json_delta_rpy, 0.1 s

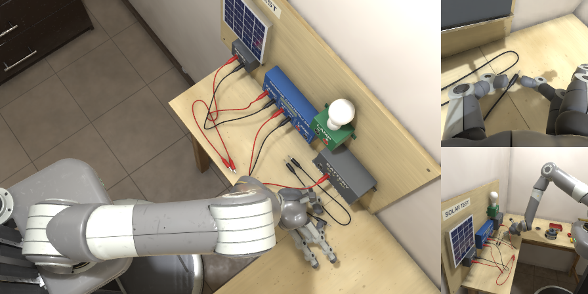R 625 -234 34, 61 -49 -62, -50 -85 17, 21, tips 0 -24 158, 30 122 159, 0 21 160, -30 125 157. Base. Camera 272 -275 1388, 15 26 -95, 85 -52 0

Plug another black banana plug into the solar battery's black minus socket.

{"arm": {"position": {"x": 0.0, "y": -0.1, "z": -2.3}}}
